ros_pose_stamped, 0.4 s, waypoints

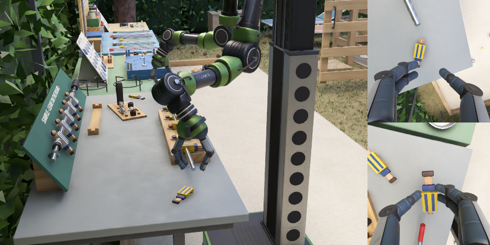R 371 -512 907, -6 -17 -98, -96 -25 10, 26, tips 0 -22 145, 12 20 146, -12 22 147. L 382 539 935, 0 0 -100, -87 50 0, 41, tips 0 30 146, 12 -29 147, -12 -29 146. Base. Camera 566 1732 1514, -12 -93 -35, -99 14 -3
right_pose: {position: {x: 0.3706, y: -0.5124, z: 0.9072}, orientation: {x: 0.791, y: -0.604, z: 0.028, w: 0.087}}
right_gripper: {position: 0.0261}
right_thumb: {thumb_x: 0.0000, thumb_y: -0.0218, thumb_z: 0.1453}
right_index: {index_x: 0.0115, index_y: 0.0204, index_z: 0.1464}
right_middle: {middle_x: -0.0115, middle_y: 0.0224, middle_z: 0.1468}
left_pose: {position: {x: 0.3824, y: 0.5391, z: 0.9353}, orientation: {x: -0.500, y: 0.866, z: 0.002, w: 0.002}}
left_gripper: {position: 0.0413}
left_thumb: {thumb_x: 0.0000, thumb_y: 0.0297, thumb_z: 0.1459}
left_index: {index_x: 0.0115, index_y: -0.0288, index_z: 0.1465}
left_middle: {middle_x: -0.0115, middle_y: -0.0286, middle_z: 0.1464}
base: {forward: 0.0000, left: 0.0000, turn_left: 0.000}

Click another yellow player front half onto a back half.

right_pose: {position: {x: 0.3619, y: -0.4547, z: 0.9299}, orientation: {x: 0.966, y: -0.203, z: 0.062, w: 0.147}}
right_gripper: {position: 0.0116}
right_thumb: {thumb_x: 0.0000, thumb_y: -0.0139, thumb_z: 0.1431}
right_index: {index_x: 0.0115, index_y: 0.0153, index_z: 0.1452}
right_middle: {middle_x: -0.0115, middle_y: 0.0139, middle_z: 0.1446}
left_pose: {position: {x: 0.3825, y: 0.5390, z: 0.9354}, orientation: {x: -0.500, y: 0.866, z: 0.001, w: 0.002}}
left_gripper: {position: 0.0415}
left_thumb: {thumb_x: 0.0000, thumb_y: 0.0289, thumb_z: 0.1459}
left_index: {index_x: 0.0115, index_y: -0.0290, index_z: 0.1464}
left_middle: {middle_x: -0.0115, middle_y: -0.0279, middle_z: 0.1463}
